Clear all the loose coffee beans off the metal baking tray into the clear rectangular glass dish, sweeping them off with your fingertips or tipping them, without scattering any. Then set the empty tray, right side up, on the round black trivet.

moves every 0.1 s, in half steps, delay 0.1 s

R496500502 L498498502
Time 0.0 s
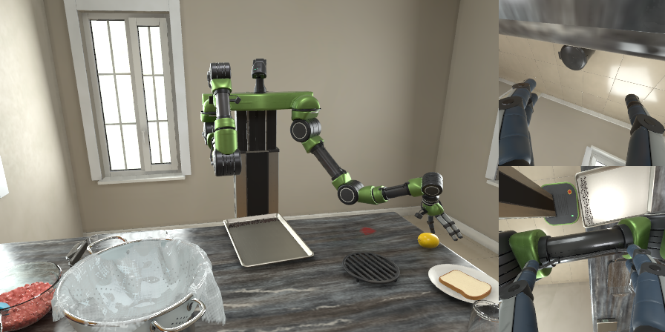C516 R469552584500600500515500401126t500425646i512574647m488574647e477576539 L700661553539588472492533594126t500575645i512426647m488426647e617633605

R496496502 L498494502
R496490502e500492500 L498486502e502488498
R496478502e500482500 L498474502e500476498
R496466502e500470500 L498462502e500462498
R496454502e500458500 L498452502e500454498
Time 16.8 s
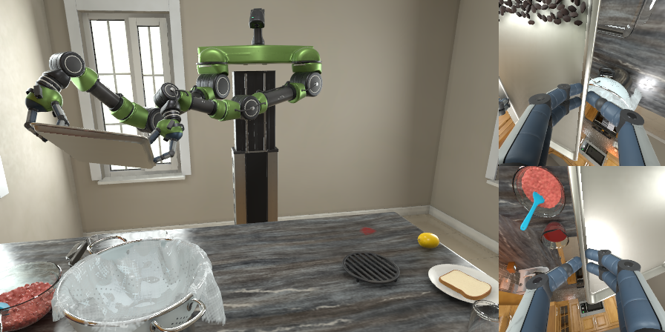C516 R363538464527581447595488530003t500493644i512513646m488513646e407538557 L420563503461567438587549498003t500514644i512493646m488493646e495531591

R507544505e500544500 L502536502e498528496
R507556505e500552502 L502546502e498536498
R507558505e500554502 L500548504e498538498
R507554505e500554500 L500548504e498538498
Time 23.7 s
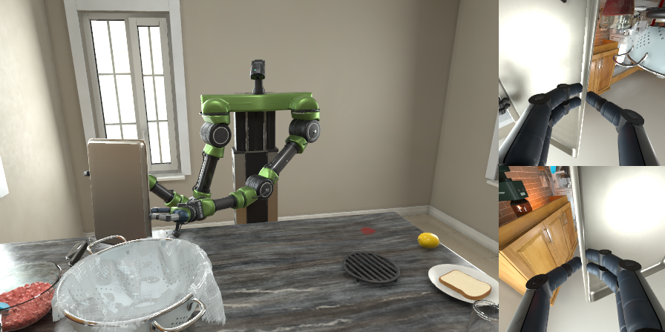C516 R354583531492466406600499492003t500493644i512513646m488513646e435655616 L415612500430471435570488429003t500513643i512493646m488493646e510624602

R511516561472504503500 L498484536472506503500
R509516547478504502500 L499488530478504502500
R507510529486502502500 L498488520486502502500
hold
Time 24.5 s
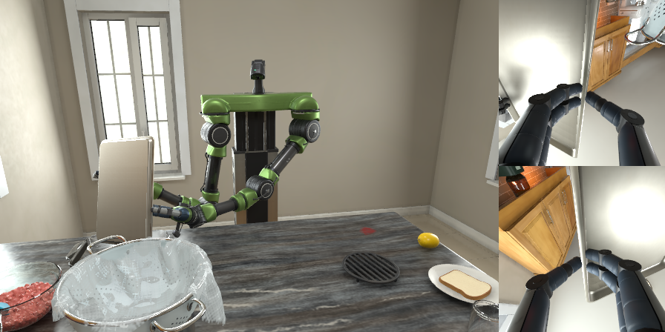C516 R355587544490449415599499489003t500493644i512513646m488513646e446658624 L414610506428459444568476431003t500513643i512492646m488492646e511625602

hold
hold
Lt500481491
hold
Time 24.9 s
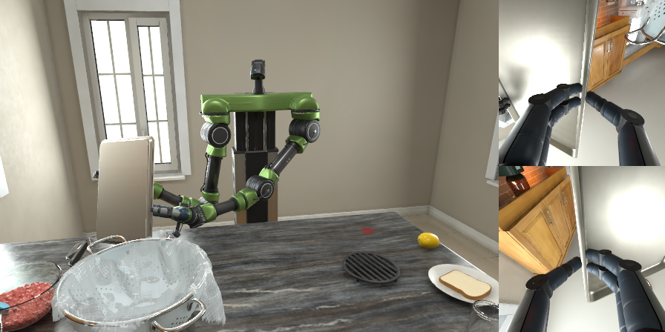C516 R355587544490449415599499489003t500493644i512513646m488513646e446658624 L414610506428459444568476431003t500513643i512492646m488492646e511625602

hold
R508494501 L501490508
R515488494502498500500 L511486507502500500500
R525480485506496497500 L525480505506496499500
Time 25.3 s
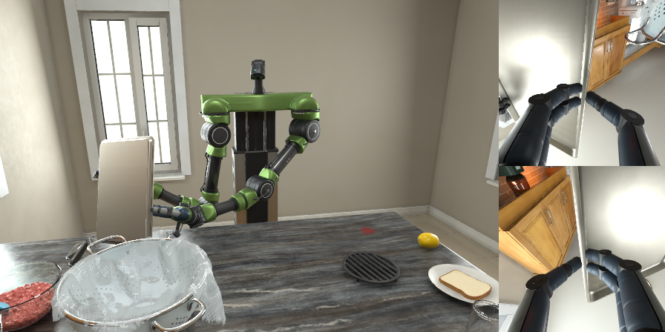C516 R355587544490449415599499489003t500493644i512513646m488513646e446658624 L415610506428459444568476431003t500513643i512493646m488493646e511625602

R539468474512494497500 L544472501510494499500
R552458462516492498500 L561468501514490498500
R565452453522488498500 L576466500520488498500
R576450443524486497500 L589464500524486497500
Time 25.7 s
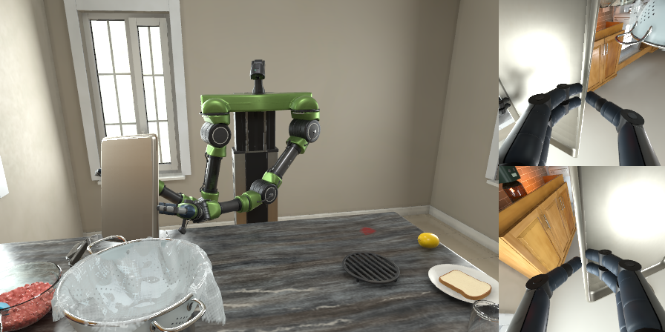C516 R359584541492453412600498492003t500493644i512513646m488513646e444658622 L420608505429462440570478431003t500513643i512493646m488493646e516632606

R587450436528486497500 L598464497526486497500
R597452429528484497500 L608466494528486499500
R606456424530484497500 L616470491528486499500
R616462421530484497500 L622474491530486499500
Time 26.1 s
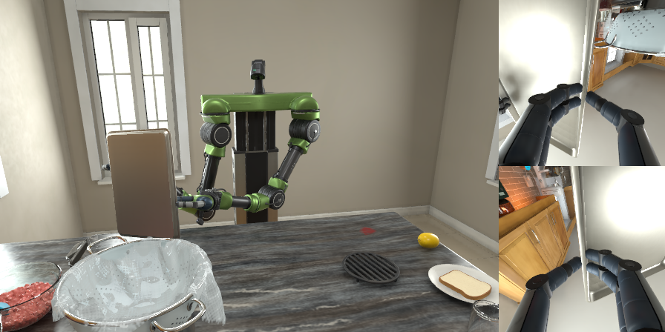C516 R375576528500470405600497501003t500493644i512513646m488513646e439656616 L439603504435476428576489436003t500513643i512493646m488493646e525641610

R622470420532486498500 L625480488530486499500
R624478422530486499500 L627484486530486499500
R626486422530486499500 L625490482528488499500
R628492423528488499500 L625496480526490499500
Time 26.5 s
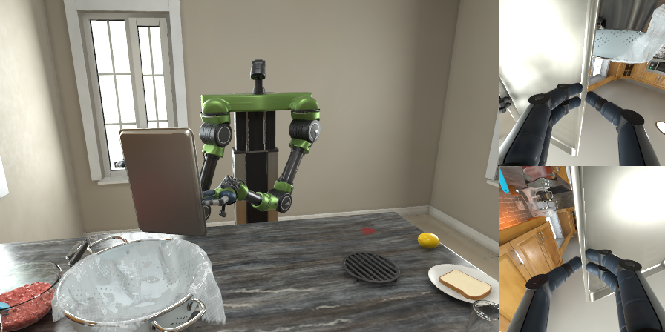C516 R395571513508489401599494509003t500493644i512513646m488513646e435652602 L462601501442492419581499442003t500513643i512493646m488493646e534645612

R631500425526488499500 L625502480526490499500
R631506429526490499500 L627504480524490499500
R631512431526490499500 L626506478524492499500
R631514433526492499500 L624510478524492499500
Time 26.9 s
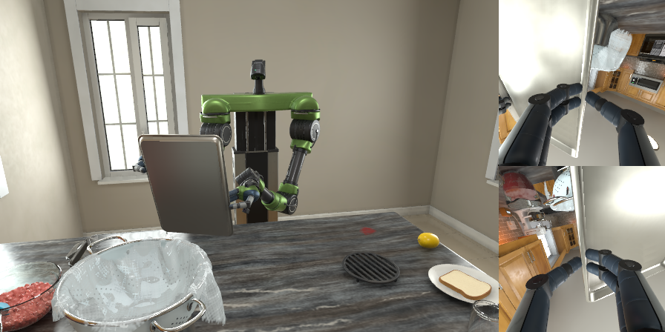C516 R417572499515506401599491514003t500493644i512513646m488513646e440647587 L485603496447506415585508448003t500513643i512493646m488493646e541648610

R633520433524492499500 L624512476524492501500
R634524437524494499500 L624516476524494501500
R634528439524494499500 L626518478524494499500
R634532441524494499500 L626518478522496500500
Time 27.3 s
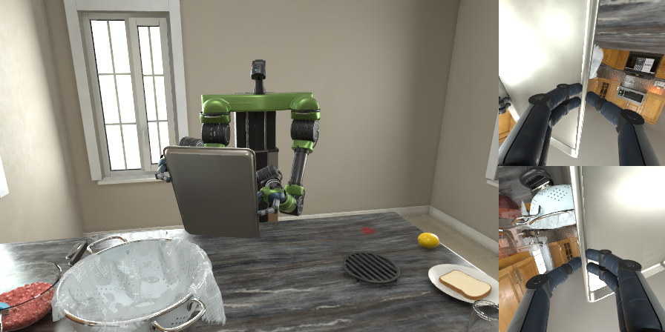C516 R440577487519521404598488517003t500493644i512513646m488513646e452642576 L507607492451520415587516454003t500513643i512493646m488493646e549648607

R635534443524494499500 L624520478522496500500
R633538447524496499500 L624522478524496499500
R633542451526496499500 L625524480524496499500
R634544453526496499500i500488496m500486494 L627524482524498499500
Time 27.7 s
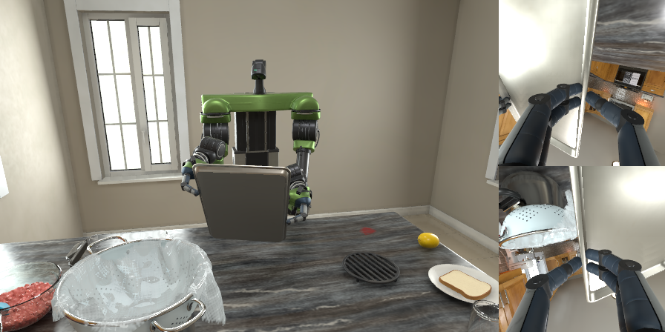C516 R463584476522535409597485517003t500493644i512513646m488513646e465637570 L530613487454533418588522459003t500513643i512493646m488493646e557648603

R636548455526496499500 L629526482524498499500
R636550457526498499500 L629528484526498499500
R635552463526498499500 L627528486526498499500
R633554467528498497500 L626528490528500499500
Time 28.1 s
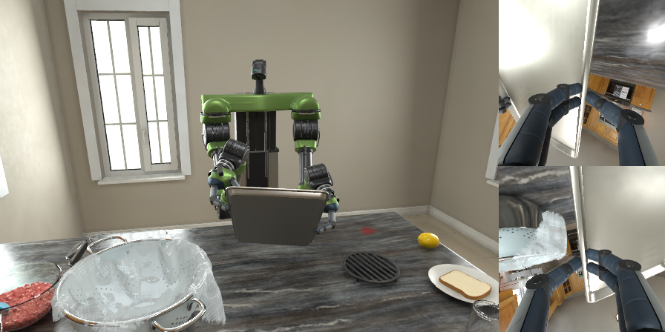C516 R487593467523550416597482516003t500493644i512513646m488513646e477632566 L554619484455546424589528464003t500513643i512493646m488493646e566646598

R632558473530500497500 L626528494528500497500
R631562479530500497500 L627530498530502497500
R631566485532500496500 L625530502532502496500
R628568494534502496500 L625528506534502496500
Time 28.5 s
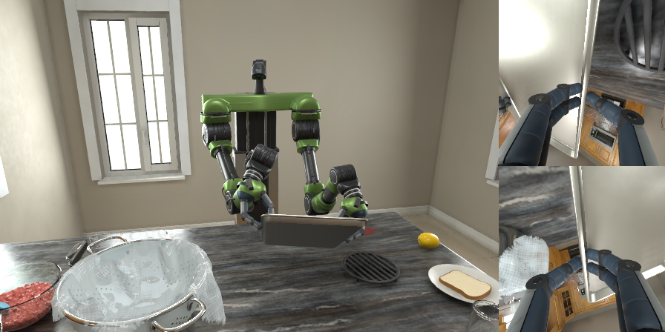C516 R510605461524564427597478512003t500493644i512513646m488513646e488624563 L577627483455560433589533470003t500513643i512493646m488493646e576641592

R627572504536502494500 L624528514536504494500
R622574515538504494500 L621526521538504494500
R618578527541504491500 L618524529539506492500
R613580540543506491500 L613522538541506491500
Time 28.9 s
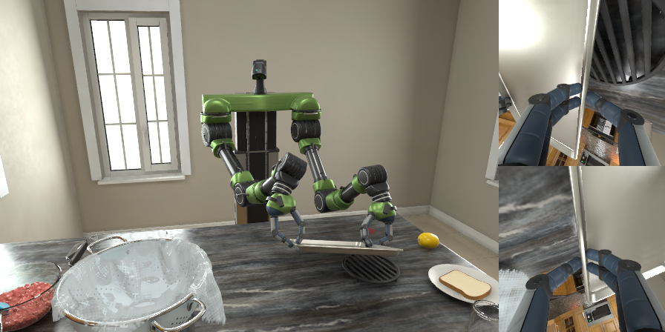C516 R529617460524576440596474506003t500493644i512513646m488513646e499614560 L597633485456572447590537475003t500513643i512493646m488493646e587634586

R607582555545506489500 L606520545543506489500
R598580564543506487500 L598516550543506489500
R584570565539506488500 L582512547539508490500
R567560561535506490500 L565510541533508490500
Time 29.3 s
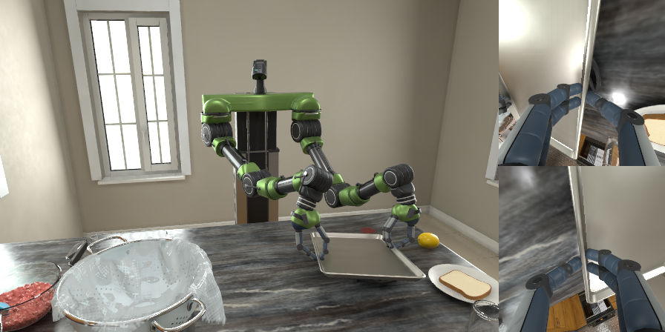C516 R549633467526588461595469495003t500493644i512513646m488513646e507603558 L619639492458586469591538482003t500513643i512493646m488493646e597626581

R542548548523508493500 L541520522521510494500
R518540534512510499500 L520532502512512499500
R503532524504512502500 L505538489504512502500
R498524518500510502500 L502532486500510502500t500481491i500514493m500513494
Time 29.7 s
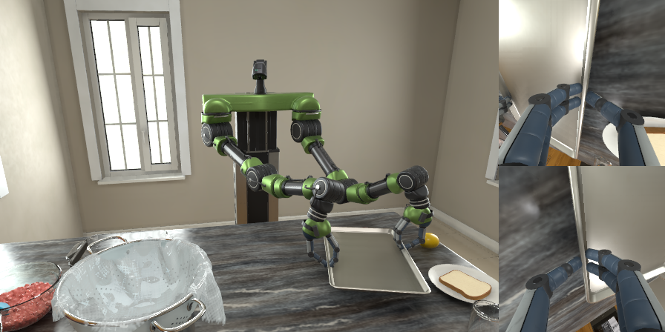C516 R560646477529593477593467483003t500493644i512513646m488513646e510598558 L631644498460591489591537483003t500513643i512493646m488493646e602621579

R498516516500508502500 L501524490500508502500
R496510515500506502500 L501516492500506502500
L500506496
hold
